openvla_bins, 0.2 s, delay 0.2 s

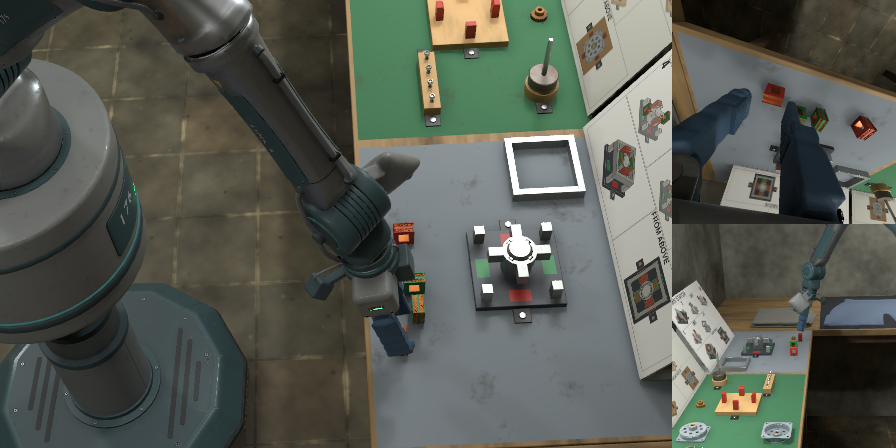R 79 114 1264, 28 53 80, -4 -83 56, 41. Base. Camera 1184, -4 -55 -83

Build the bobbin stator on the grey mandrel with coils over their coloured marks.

129 135 139 128 128 128 117 128 128 128
